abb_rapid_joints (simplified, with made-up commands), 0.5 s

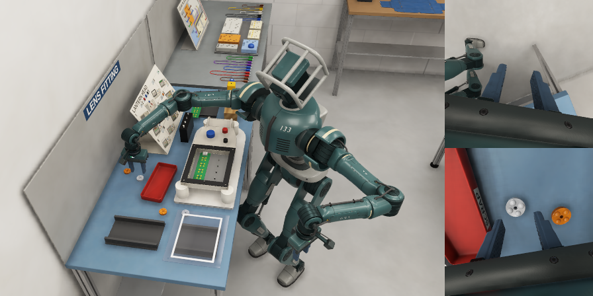R joints 90 45 -99 54 -85 82 -32, 581 -410 54, 0 -1 -100, 66 -76 0, 45. L joints 120 79 -110 104 98 -97 -66, 399 422 173, 1 -1 -100, 100 -1 1, 38. Torso joints 379. Base. Camera 1060 840 1364, -45 -58 -68, -77 63 -2
T_ROB_R: MoveAbsJ [89.7,44.8,-99.0,53.8,-85.1,82.5,-32.2], v10, fine, tool0;
T_ROB_R: g_MoveTo 45.3;
T_ROB_L: MoveAbsJ [120.5,79.3,-110.4,104.4,98.2,-97.2,-65.7], v10, fine, tool0;
T_ROB_L: g_MoveTo 38.0;
Set_torso [378.8];
Set_base [0.0,0.0,0.0];

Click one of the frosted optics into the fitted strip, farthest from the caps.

T_ROB_R: MoveAbsJ [86.9,42.5,-98.9,50.9,-85.1,80.0,-32.8], v60, fine, tool0;
